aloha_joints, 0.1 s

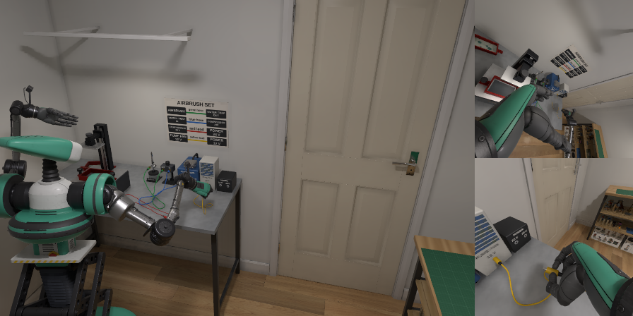R joints -19 53 46 114 31 -76 96, 442 -611 94, 56 4 -82, 1 -100 -5, 2, tips 18 34 107, 18 56 109, 7 45 62, -10 43 56, -22 42 51. L joints 95 22 -12 107 90 -98 116, 403 31 549, -24 -96 -15, -89 16 43, 96, tips 15 12 123, 21 -106 124, 4 -106 125, -13 -107 122, -28 -104 102. Torso joints 171. Base. Camera -1251 -783 1097, 91 -1 -42, -1 -100 0
[1.655, 0.382, -0.207, 1.869, 1.571, -1.708, 2.023, 1.00, 0.015, 0.012, 0.123, 0.021, -0.106, 0.124, 0.004, -0.106, 0.125, -0.013, -0.107, 0.122, -0.028, -0.104, 0.102, -0.324, 0.924, 0.804, 1.997, 0.535, -1.334, 1.683, 0.02, 0.018, 0.034, 0.107, 0.018, 0.056, 0.109, 0.007, 0.045, 0.062, -0.010, 0.043, 0.056, -0.022, 0.042, 0.051, 0.171, 0.000, 0.000, 0.000]

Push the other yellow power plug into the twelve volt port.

[1.650, 0.382, -0.206, 1.871, 1.571, -1.707, 2.022, 1.00, 0.015, 0.012, 0.123, 0.021, -0.106, 0.124, 0.004, -0.106, 0.125, -0.013, -0.107, 0.122, -0.028, -0.104, 0.102, -0.197, 1.112, 0.555, 1.794, 0.493, -1.299, 1.870, 0.00, 0.019, 0.044, 0.102, 0.020, 0.046, 0.103, 0.007, 0.045, 0.062, -0.010, 0.043, 0.055, -0.021, 0.042, 0.051, 0.172, 0.000, 0.000, 0.000]
